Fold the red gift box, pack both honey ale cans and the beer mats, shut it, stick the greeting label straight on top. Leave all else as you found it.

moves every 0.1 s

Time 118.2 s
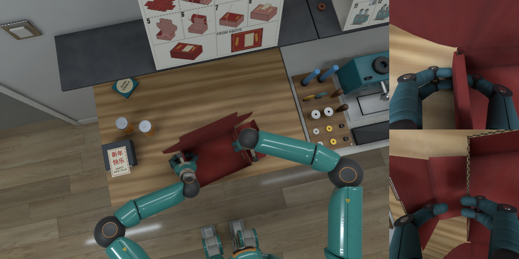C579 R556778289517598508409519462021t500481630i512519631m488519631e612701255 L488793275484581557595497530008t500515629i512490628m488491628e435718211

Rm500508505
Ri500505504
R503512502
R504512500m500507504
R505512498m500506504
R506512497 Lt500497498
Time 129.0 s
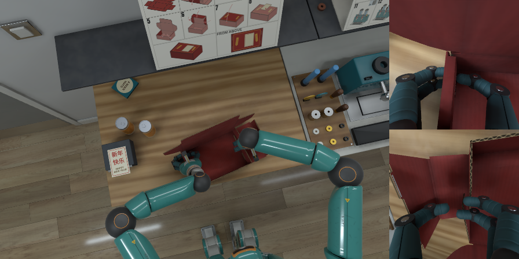C579 R558780290518598509409520463017t500483628i512523629m488511626e612702255 L489793275470582548589507545010t500513629i512486630m488486630e443718217

L497500501
L498498501t500504501i500497501m500497501
L498496501502500501500
L499496501500500500500i500501500m500501500
L500497501i500501500
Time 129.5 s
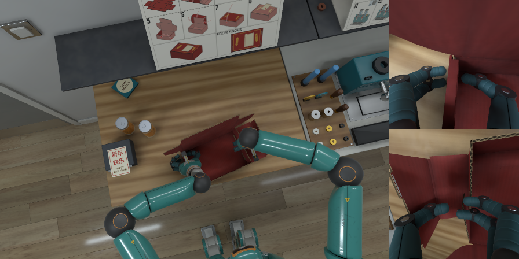C579 R558780290518598509409520463017t500483628i512523629m488511626e612701255 L488791275469581549589507545025t500521630i512479631m488479631e442717217

hold
hold
hold
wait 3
L500503501
hold
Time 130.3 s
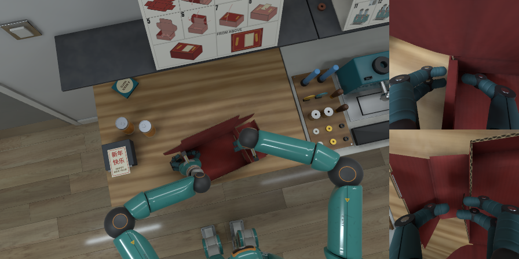C579 R558780290518598509409520463017t500483628i512523629m488511626e612701255 L489791275469581549589507545025t500521630i512480631m488479631e442717217

hold
L500501500
hold
L500502501501501499500t500495500i500505500m500505500
L500503501503503497500
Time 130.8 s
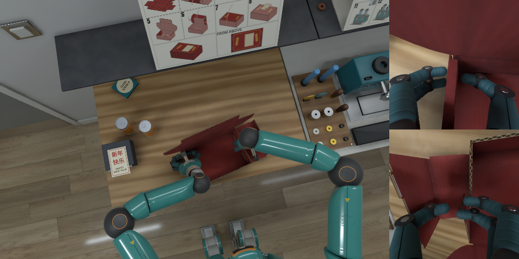C579 R558780290518598509409520463017t500483628i512523629m488511626e612701255 L489791275470581550590506544021t500519630i512481631m488481631e442717217

L499505500503503497500i500505500m500505500
L499506500t500497500i500505500m500505500
L500507501t500497500i500505500m500505500
L500508500i500505500m500505500
L499510500t500496499i500505500m500505500
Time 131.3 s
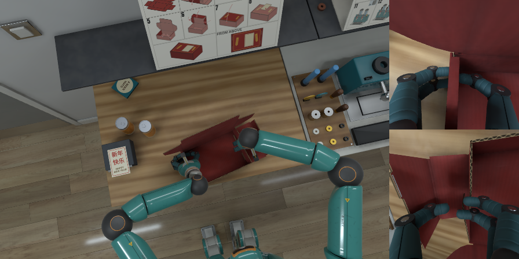C579 R558780290518598509409520463017t500483628i512523629m488511626e612701255 L489792275474581552591502542009t500515630i512488631m488488631e440718215

L498512500t500496500i500500499m500502500
L499512500t500496500i500499500m500499500
Lt500498498i500504498m500503498
Lt500492493i500510495m500510495
Lt500486488i500516491m500515491
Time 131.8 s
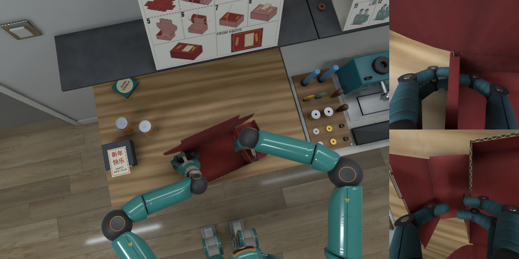C579 R557780290518598509409520463017t500483628i512523629m488511626e612702255 L489792275474582551591502542004t500511629i512489630m488489630e440718215

L498511501t500485488i500516491m500516491
Lt500484488i500516490m500516490
R500500501t500499500i500503501m500507504 Li500516491m500516491
R499489500t500492502i500506502m500513505
R498477500t500485503i500508503m500518505
R498467501t500484503i500508502m500516503
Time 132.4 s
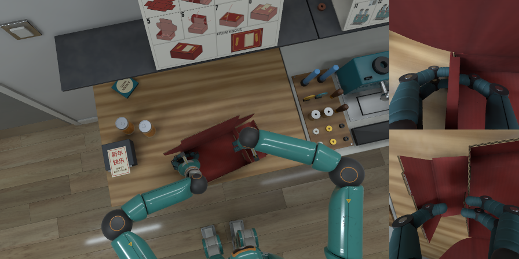C579 R557775289519598508409520463030t500477630i512528631m488522631e612699255 L489792275474582551591502542004t500511628i512490630m488490630e440718215

R499466501499500501500t500489501
R500472501497500505500m500506500e509486496
R502481501496500509500i500501500e517491496
R504490502494500513500e524498496
R505495502493500515500e528505496
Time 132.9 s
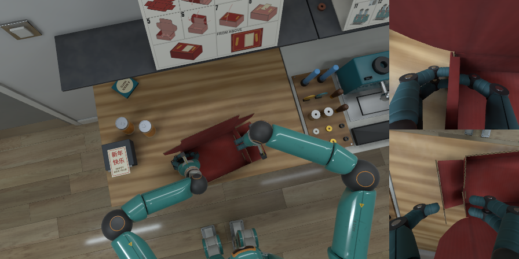C579 R558762289506600503408506462050t500466631i512533632m488533632e619694253 L489792275474582551591502542004t500511629i512490630m488490631e440718215

R506496503493500516500
R506497503493500516500
R505497503493501516500
R505497503493501516500
R505497502493500516500
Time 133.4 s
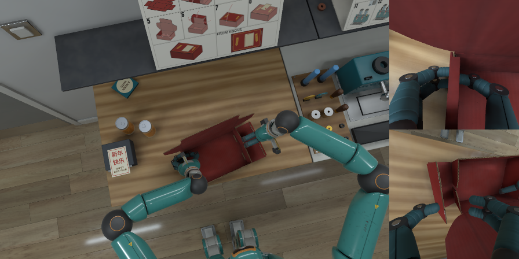C579 R560759289476597490410474464050t500466631i512533632m488533632e633699250 L489792275474582551591502542004t500511629i512490630m488490631e440718215

R505497502493500517500
R506497502493500516500
R505498502495500512500
R501500502498500506500
R499501502
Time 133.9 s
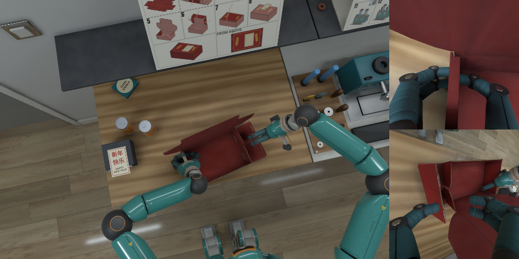C579 R562757289454587482420450467050t500466631i512533632m488533632e642705248 L489792275474582551591502542004t500511629i512490630m488490631e440718215

hold
hold
R520504511501499496500e503495498
R540507520503498492500e506494496
R548509524504498491500e507497496
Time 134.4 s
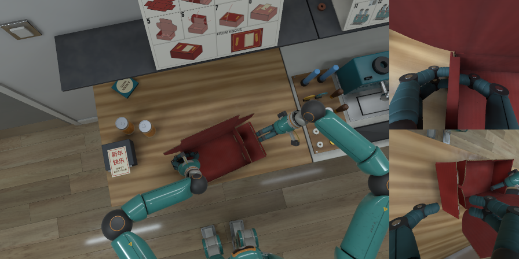C579 R574759295460590484417457464050t500466631i512533632m488533632e643704247 L489792275474582551591502542004t500511629i512490630m488490631e440718215

R543512522504498491500
R529526515502499493500
R514538508
R504543504
R498538501
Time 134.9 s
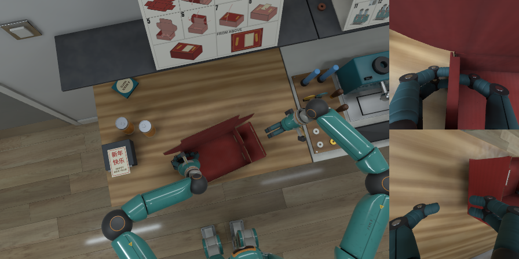C579 R585775300467593485414464462050t500466631i512533632m488533632e644710247 L489792275474582551591502542004t500511629i512490630m488490631e440718215

R488526496e497508502
R479513492499500503500e496503502
R475502490497500508500
R475497490494500513500
R474497489493500515500
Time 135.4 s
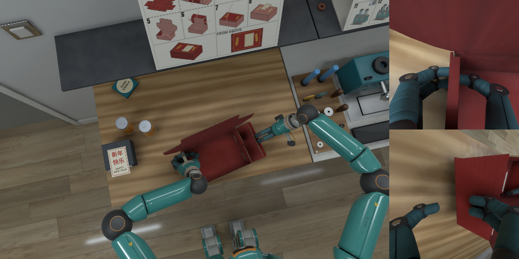C579 R573779294455587480420451465050t500466631i512533632m488533632e643714248 L489792275474582551591502542004t500511629i512490630m488490631e440718215

R472498489493500516500
R471499488492500515500
R472500487491500514500e496515501
R473502486491500513500e495515501
R472506483489500512500e494519501
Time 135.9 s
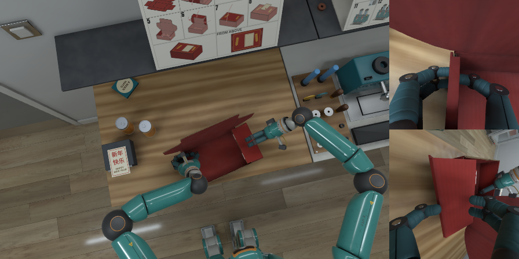C579 R559776288434569470436427474044t500472625i512533632m488533632e642722248 L489792275474582551591503542004t500511629i512490630m488490631e440718215

R471512480489500508500e491520502
R476511483491500503500t500495504e490514503
R487500491495499495500t500497502e489496505
R494502494497498487500t500498502e486487508
R495501497499497483500e483482508
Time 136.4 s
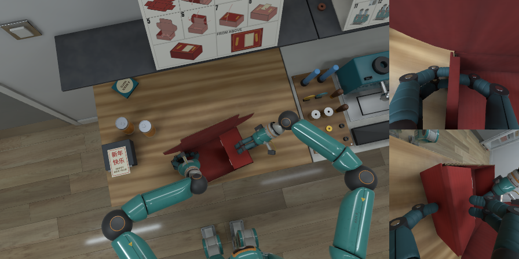C579 R550780280440570461431430481052t500464632i512533632m488533632e636724250 L489792275474582551591502542004t500511629i512490630m488490631e440718215

R497503497500497482500e480483508
R498505496501497482500t500502500
R499508495501496481500
R500510495500495481500t500503499
R500510495500495482500
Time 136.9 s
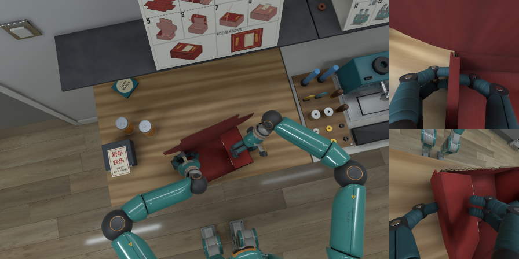C579 R550782278466584458415454476051t500465632i512533632m488533632e624717254 L489792275474582551591502542004t500511629i512490630m488490631e440718215

R500510495500495482500t500502499
R500509494500494482500t500502499
R501508494500494482500e470492503
R501508494500494482500
R501508494500493483500
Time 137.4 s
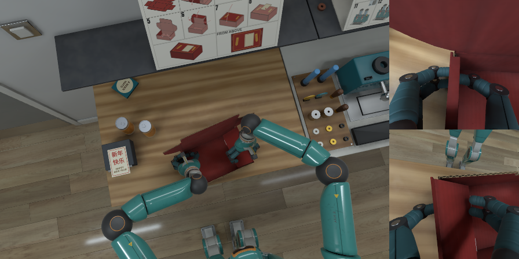C579 R552787273504590456407487465050t500466631i512533632m488533632e608714256 L489792275474582551591502542004t500511629i512490630m488490631e440718215

R502509494499493483500m500500501
R504512494498493484500
R505515495497494487500
R504511497498497492500m500499500
R502505500499499497500t500499500
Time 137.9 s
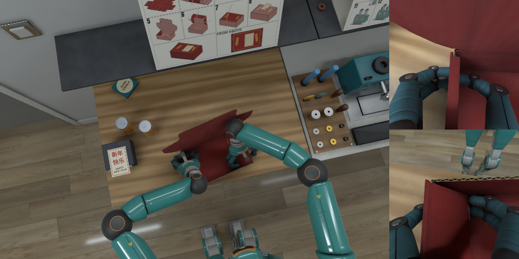C579 R554792270528585455410506457049t500467631i512533632m488534633e595718256 L489792275474582551591502542004t500511629i512490630m488490631e440718215

R500501501m500498500
hold
R500501501i500496499m500499500
R501501502i500495499
R502501502
R502501503i500495500
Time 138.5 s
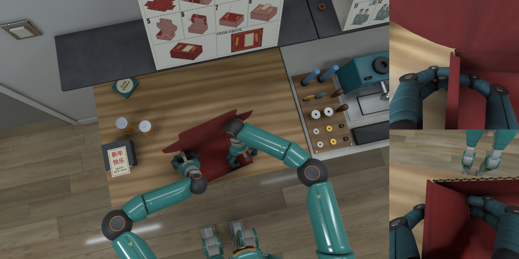C579 R555792270528585455410506456048t500466631i512529631m488534633e595718256 L489792275474582551591502542004t500511629i512490630m488490631e440718215

R502501503i500495500
R502501502i500495500
R502501502t500508498i500495497m500493498
R502501502t500516495i500489495m500487496
R503500503t500521491i500485492m500482494
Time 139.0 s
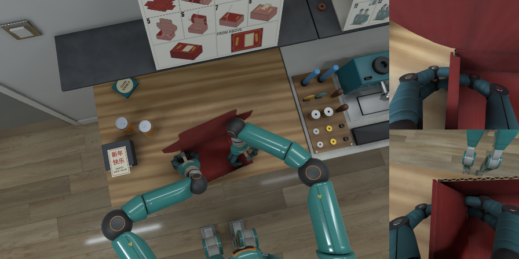C579 R556792271528585455410506456037t500472629i512524629m488528631e596718256 L489792275474582551591502542004t500511629i512490630m488490631e440718215

R503500503t500515493i500488494m500487495
R502501502t500513494i500486495m500487494
R501501502t500508498i500491499m500493497
R500500502t500508498i500492500m500494498
R500500502t500507497m500497500
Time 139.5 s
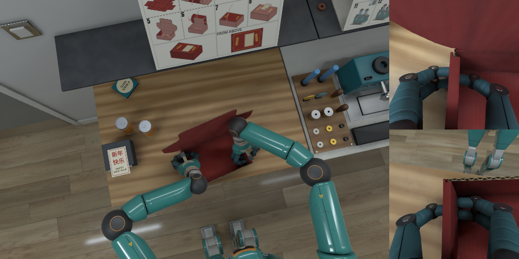C579 R558792272528585455410506456007t500487625i512511626m488512625e597718256 L489792275474582551591502542004t500511629i512490630m488490631e440718215

R501500502t500512495i500488497m500493499
R502501502t500513494i500487495m500492498
Ri500485495m500491498
R502502501502499500500t500513493i500484493m500489496
R502503501504498500500t500514492i500483492
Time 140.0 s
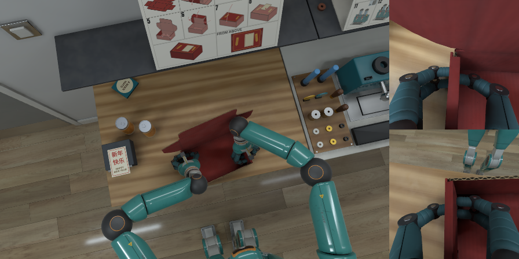C579 R558792272527585455410506457005t500489627i512510629m488510627e598717256 L489792275474582551591502542004t500511629i512490630m488490631e440718215

Rm500489494
Rm500489494
hold
hold
R503504499496500497500t500508496i500491496m500494497
R503505498492500496500t500500499i500499500m500499500
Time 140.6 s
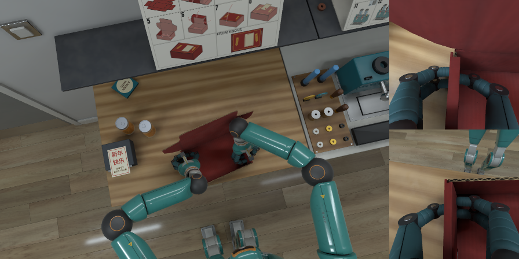C579 R558791272528585456410507456004t500489628i512510629m488510628e597717256 L489792275474582551591502542004t500511629i512490630m488490631e440718215

R503506498494499497500t500499500i500500499m500500501
R503508499i500500499m500500501e495503499
R502509499499500499500t500501500
R502509500t500501500i500499500m500500499
R502511500m500499499
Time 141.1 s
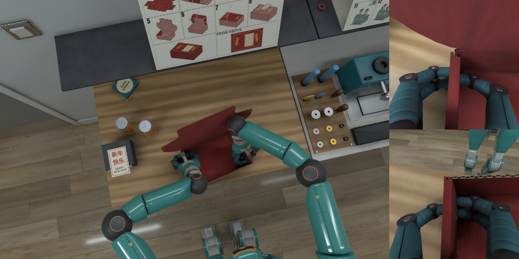C579 R558792272530583452411507456007t500487628i512511629m488511628e594719255 L489792275475582551591502542004t500511629i512490630m488490631e440718215

R502512500i500499501
R503513500t500502500
R503514499
R504513499t500503499i500499500
Rt500504499
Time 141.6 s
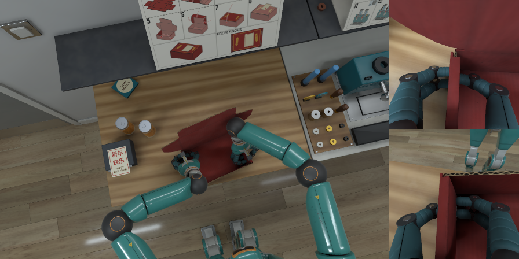C579 R557794272530584455411507455007t500486628i512510630m488510628e594719255 L489792275475582551591502542004t500511629i512490630m488490631e440718215

hold
R504511499t500505498
Ri500499499
hold
R504512499t500505497
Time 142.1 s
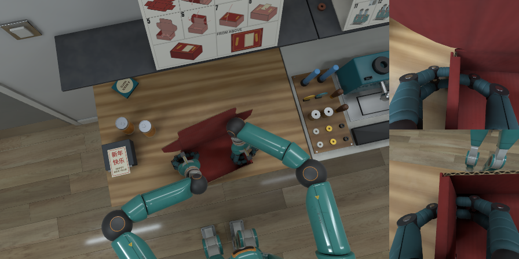C579 R557794272531584455411508454007t500487628i512510629m488510628e594719255 L489792275475582551591502542004t500511629i512490630m488490631e440718215

R504514499
Rt500506497
hold
hold
Rt500500501i500501501m500499503
Rt500499501
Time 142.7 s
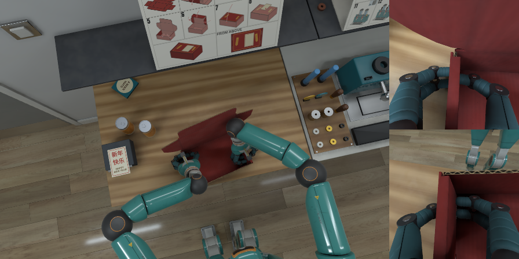C579 R557794272531584456412509454006t500487628i512510629m488510628e594719255 L489792275475582551591502542004t500511629i512490630m488490631e440718215

Rm500498502
Rt500500501i500501501m500496501
Rm500496501
Rm500496501
Rt500505498i500497499m500499500
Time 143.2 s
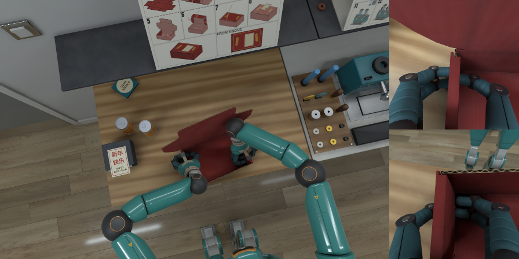C579 R557794272530584455411507454008t500484630i512511631m488507630e593719255 L489792275475582551591502542004t500511629i512490630m488490631e440718215

Rt500512493i500492495m500494496
Rt500519488i500486492m500489493
Rt500520487i500487492m500487492
Rt500520487m500486492
Ri500488493
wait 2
Rt500510494i500493497m500493496
Rt500500499i500499500m500499500
Rt500498500i500501500m500501500
Ri500502500m500502500
hold
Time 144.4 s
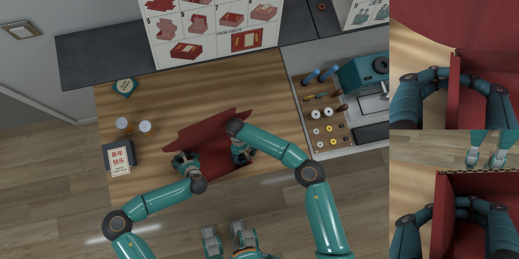C579 R557795272531584455412508454008t500483630i512509629m488507629e593719255 L489792275475582551591502542004t500511629i512490630m488490631e440718215

hold
hold
R506504500t500493500i500509501m500513502
R506498500t500492500i500510501m500516502
R505495500496502500500t500492500i500509501m500513502
R504493501499502502500t500499500m500505501
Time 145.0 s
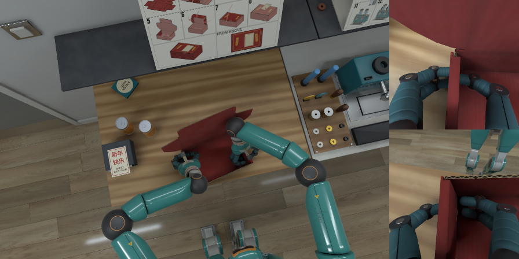C579 R558793271532583453412508454027t500476630i512518630m488521631e594719255 L489792275475582551591502542004t500511629i512490630m488490631e440718215

R503493501503502503500t500502499m500499500
R500495501505501504500t500503500m500498500
R499497500503501503500t500502500
hold
hold
hold
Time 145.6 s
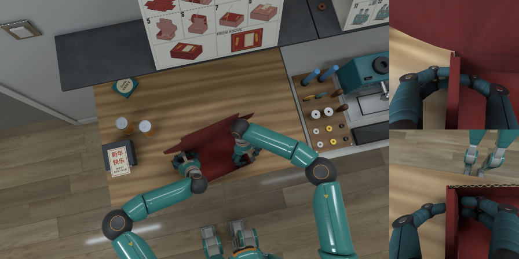C579 R558790271527587458410506456024t500479630i512519630m488520631e600715256 L489792275475582551591502542004t500511629i512490630m488490631e440718215

hold
hold
R500503501
hold
hold
hold
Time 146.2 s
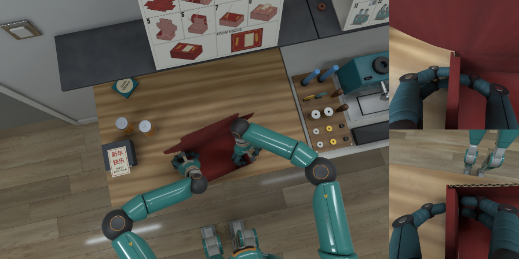C579 R559791271527586458410506456024t500479630i512519630m488520631e600715256 L489792275475582551591502542004t500511629i512490630m488490631e440718215

R497495506506500503500t500492500i500509500m500508500e507488501 L497509500t500491495i500509496m500509496
R494489511512501507500e516479501 L497507500t500500501i500501500m500501500
R494485513514501509500 L498504500t500502500i500499500m500499500
R494484513514501510500 L498500499501500501500t500503500i500497500m500497500
R495482512514501510500 L500493496497500499500t500503499i500496499m500496499
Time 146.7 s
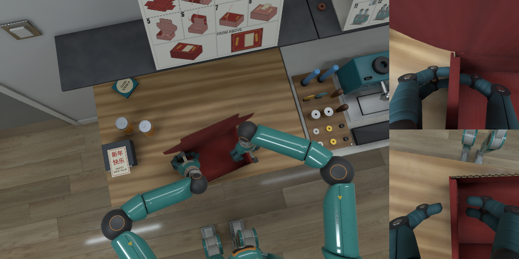C579 R556785277515596476409504458039t500471630i512528630m488527631e608706256 L489792275474582550591503542008t500514630i512488631m488489631e440718215

R496480511514501509500 L504485491493500497500t500508500i500492499m500492499
R497478509514500509500 L509479483490500495500t500515500i500485500m500485500
R501476507514500508500e524479493 L511477477488500494500t500514501m500486500
R509472502513500507500e531475489 L511473473489501493500
R518467497513500507500 L510467471490501493500
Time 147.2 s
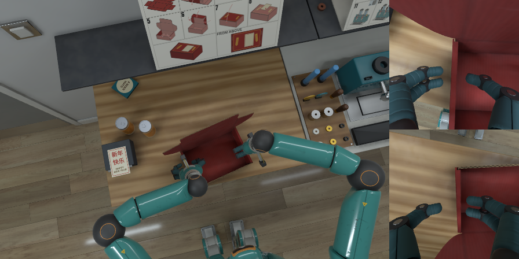C579 R557769282498600505409501459040t500471630i512528630m488528631e622694252 L494779263484593534591501541039t500529630i512473631m488473631e437710212

R525465492513500507500 L505464469490500494500e490474487
R526465491512500506500 L498461470491500495500
R517479494507500503500 L492460470492500496500t500499500
R505494498 L489464472493500497500
L492479484495500498500
